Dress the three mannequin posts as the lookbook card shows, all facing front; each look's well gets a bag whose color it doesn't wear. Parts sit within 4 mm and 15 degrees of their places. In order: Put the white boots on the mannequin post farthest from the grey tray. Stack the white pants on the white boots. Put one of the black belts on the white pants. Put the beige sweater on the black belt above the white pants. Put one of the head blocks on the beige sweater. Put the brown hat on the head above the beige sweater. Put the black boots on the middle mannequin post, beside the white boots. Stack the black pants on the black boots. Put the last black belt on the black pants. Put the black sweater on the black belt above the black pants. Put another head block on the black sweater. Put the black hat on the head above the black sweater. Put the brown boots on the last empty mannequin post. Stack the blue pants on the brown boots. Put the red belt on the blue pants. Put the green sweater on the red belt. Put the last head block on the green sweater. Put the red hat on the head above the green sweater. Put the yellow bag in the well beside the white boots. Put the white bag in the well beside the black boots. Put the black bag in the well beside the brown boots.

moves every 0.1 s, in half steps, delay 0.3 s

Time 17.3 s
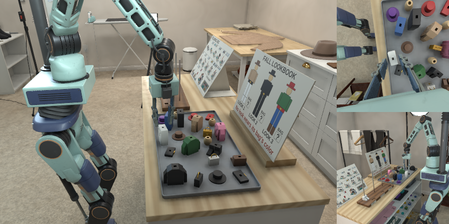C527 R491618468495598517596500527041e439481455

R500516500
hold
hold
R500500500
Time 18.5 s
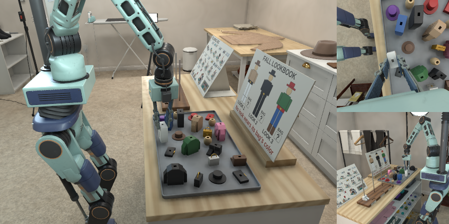C527 R491620468495598517596500526027e441482454

R507436584
R508440599501502502500
R509444609503504501500
R510452611
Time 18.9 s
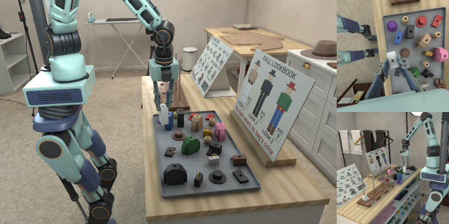C527 R492604478496599516597500525027e434473463

R510454613502504499500
R510454611
R508454611500502500500
R508454613501504502500
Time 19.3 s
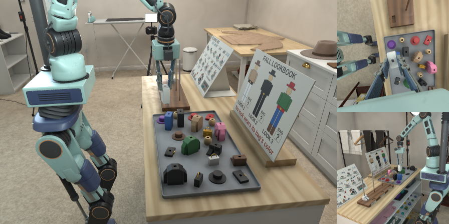C527 R494591505496599517597500523027e431466478

R510454613
R510454613502504499500e513502527
R510454613
R510454611502502499500
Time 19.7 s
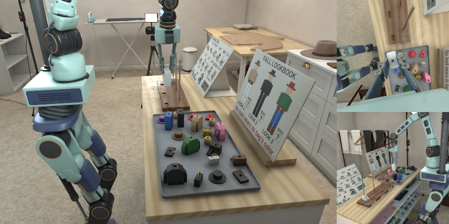C527 R496582526495599516598501520027e431465486

R510454613502504499500
R510456611
R509454609502502499500
R510454613502504499500
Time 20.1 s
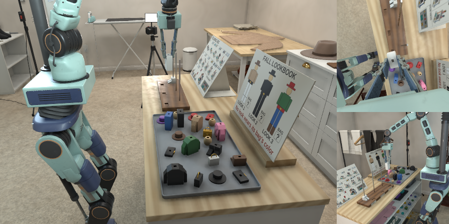C527 R498572550496599516598501518027e435465492

R509456615502504499500
R509458615502504499500
R510468617
R510482619502504499500
